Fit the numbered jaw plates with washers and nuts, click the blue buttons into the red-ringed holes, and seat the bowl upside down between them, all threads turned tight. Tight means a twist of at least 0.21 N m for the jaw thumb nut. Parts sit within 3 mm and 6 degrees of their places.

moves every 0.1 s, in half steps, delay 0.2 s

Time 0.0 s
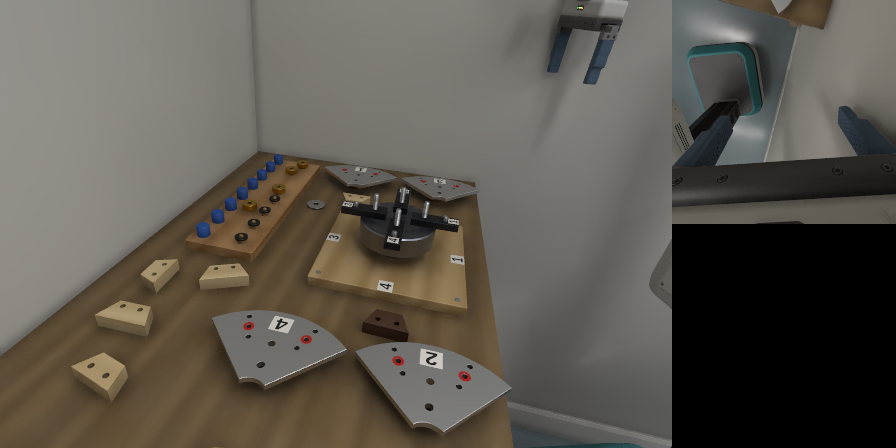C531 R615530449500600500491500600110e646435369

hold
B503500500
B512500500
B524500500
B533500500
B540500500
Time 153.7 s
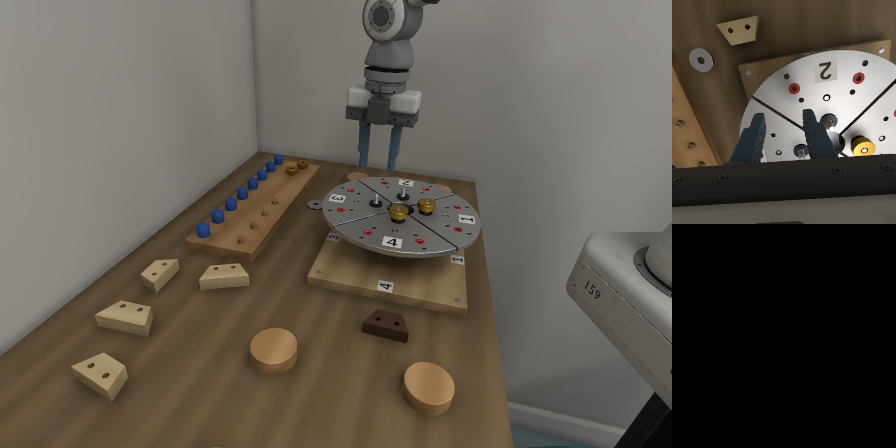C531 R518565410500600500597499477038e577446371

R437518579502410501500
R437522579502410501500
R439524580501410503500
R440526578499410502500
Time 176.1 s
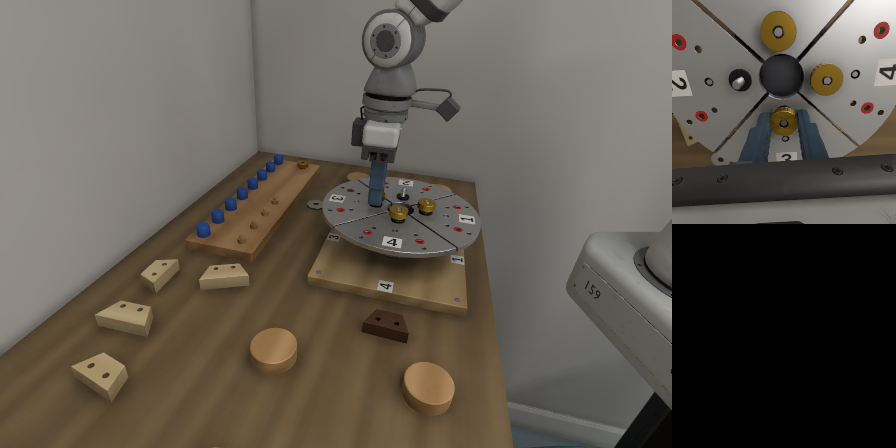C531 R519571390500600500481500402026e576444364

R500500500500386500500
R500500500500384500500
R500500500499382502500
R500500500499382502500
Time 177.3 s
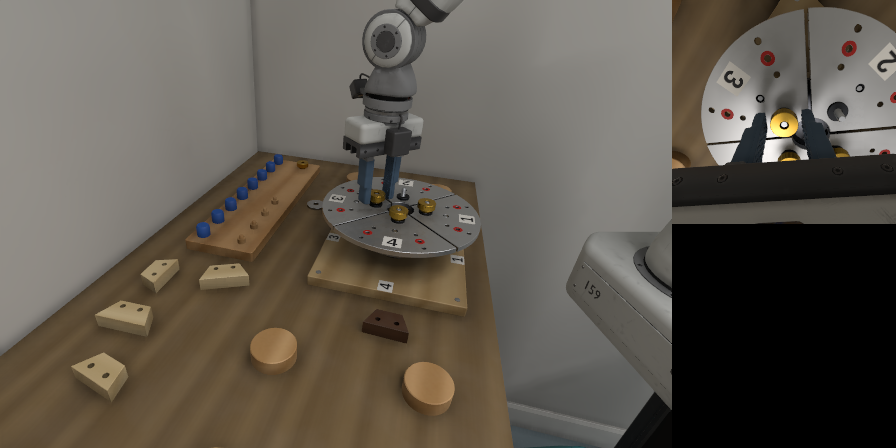C531 R519572390500600500581500559035e576444364

R500500500500382500500
R500500500500382500500
R500500500500384500500
R501498498500384500500
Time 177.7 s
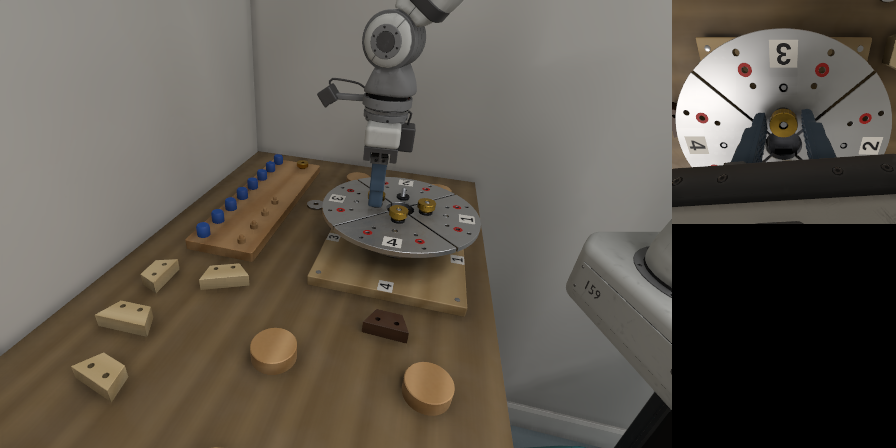C531 R519572390500600500504500600035e576444364

R501498498500382500500
R500500500500382500500
R500500500500382500500
R500500500500382500500
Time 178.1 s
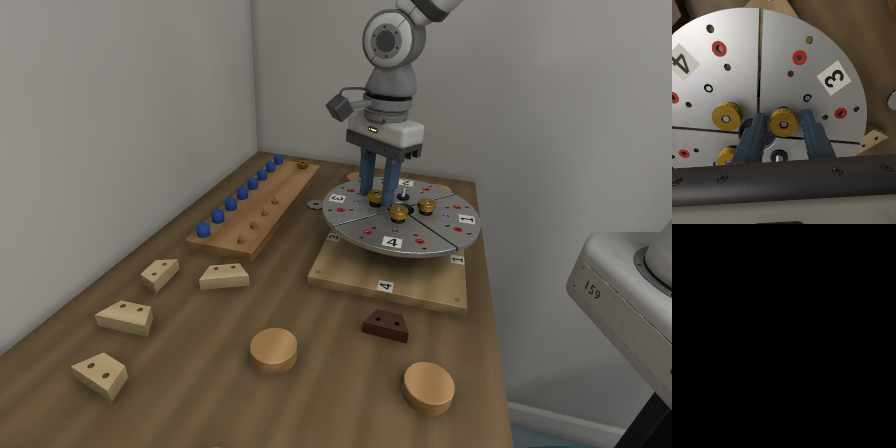C531 R519571390500600500425500567035e576444363

R500500500500382500500
R500500500499382502500
R500500500499382502500
R502498501500392500500
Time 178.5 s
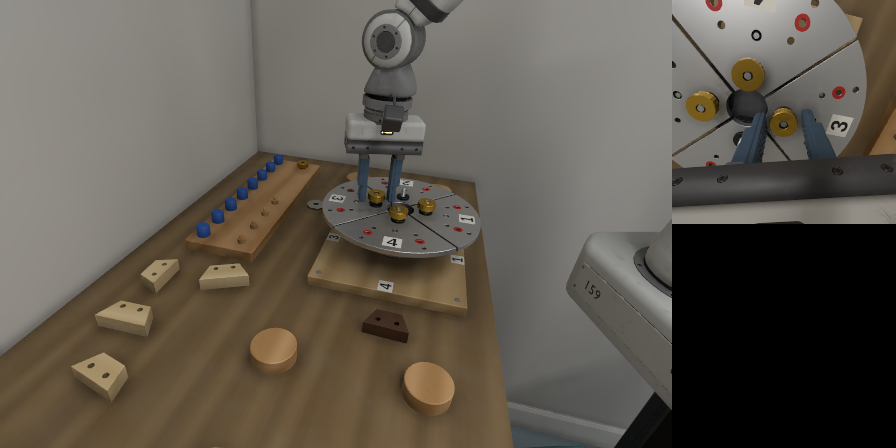C531 R519572390500600500401500484035e576444363

R500498500500432500500
R500500500500476500500
hold
R500500500
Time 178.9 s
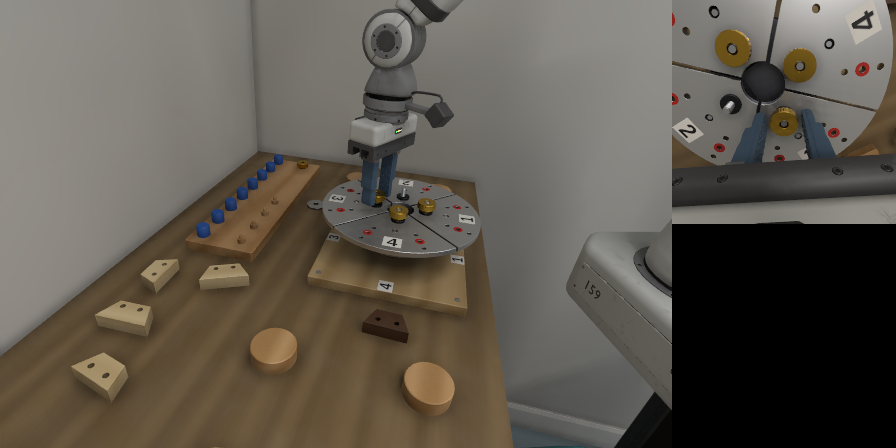C531 R519571390500600500438500422035e576444363

R500500500500502500465
R500500500500506500500
R500500500500520500500
R500500500500558500500
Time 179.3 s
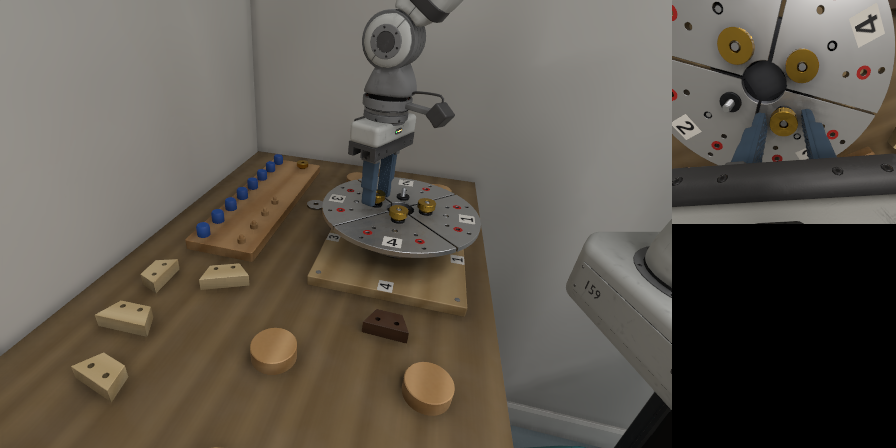C531 R519572390500600500438500421031e576444363

R500500500500596500500
R500500500500614500500
R500500500500618500500
R500500500500618500500
